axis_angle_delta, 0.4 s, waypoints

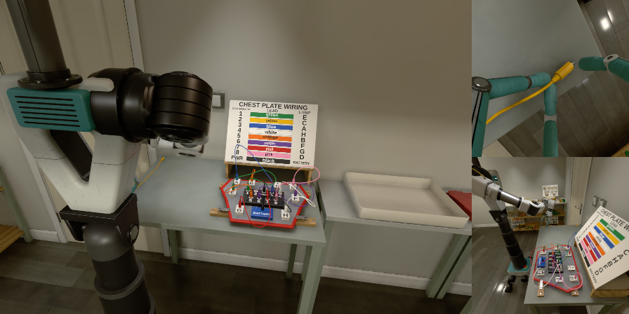R 399 224 874, -30 0 -95, -48 86 15, 25, tips 0 -7 199, 38 22 199, -6 3 200. Base. Camera -415 -365 1549, 88 12 -46, 14 -99 2

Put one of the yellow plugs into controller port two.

position: 0.0 0.2 1.3; rotation: 0.03 1.00 0.00 12.6; gripper: 2.5; thumb: 0.0 0.1 0.0; index: 0.0 0.0 0.0; middle: 0.0 -0.1 0.1
base: 0.0 0.0 0.0
